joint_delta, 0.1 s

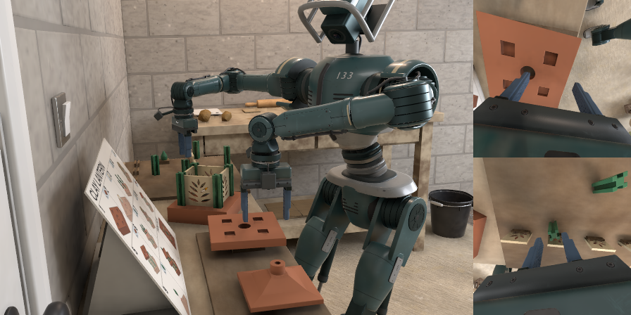R joints 81 86 -82 112 89 -89 -149, 369 -424 111, 1 0 -100, -9 -100 0, 38. L joints 96 37 -105 100 -88 78 -56, 464 147 80, 1 0 -100, -88 47 -1, 85. Torso joints 394. Base. Camera 1089 965 479, -54 -81 -24, -83 56 -3

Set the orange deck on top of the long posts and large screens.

L493493496493493497506500
